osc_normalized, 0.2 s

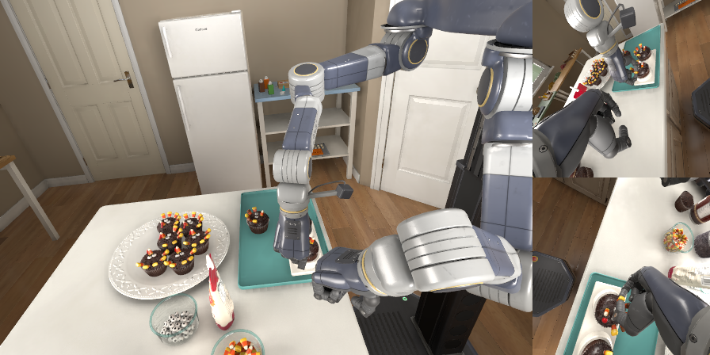R 430 155 59, -15 -47 -87, 27 83 -49, 0, tips 18 35 106, 19 53 108, 7 44 68, -10 41 60, -22 40 54. L 391 354 147, 1 0 -100, -58 81 0, 9, tips 18 -30 106, 18 -65 108, 7 -43 74, -10 -40 66, -22 -39 59. Base. Camera 495 651 575, 1 -86 -52, -99 5 -10

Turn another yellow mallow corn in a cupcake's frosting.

[0.000, 0.000, 0.000, 0.000, 0.000, 0.000, 1.00, 0.000, 0.000, 0.000, 0.000, 0.000, 0.000, 0.000, 0.000, 0.000, 0.000, 0.000, 0.000, 0.000, 0.000, 0.000, 0.000, 0.000, 0.000, 0.000, 0.000, 0.000, 0.81, 0.000, 0.000, 0.000, 0.000, 0.000, 0.000, 0.000, 0.000, 0.000, 0.000, 0.000, 0.000, 0.000, 0.000, 0.000, 0.000, 0.000, 0.000]
